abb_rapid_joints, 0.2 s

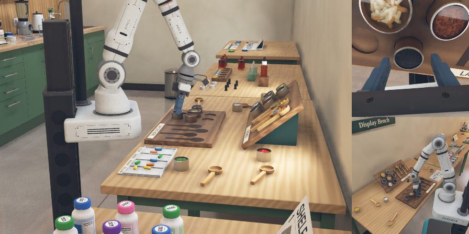R joints -1 16 141 3 38 2, 332 11 58, -25 2 -97, -6 -100 -1, 63. Torso joints 474. Base. Camera 58 -1883 541, 13 96 -26, 99 -14 -1
MoveAbsJ [-1.1,15.7,140.8,2.6,37.9,2.3], vmax, fine, tool0;
g_MoveTo 62.5;
Set_torso [474.0];
Set_base [0.0,0.0,0.0];

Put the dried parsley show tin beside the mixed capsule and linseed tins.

MoveAbsJ [4.1,9.6,140.8,0.3,43.2,-0.9], vmax, fine, tool0;
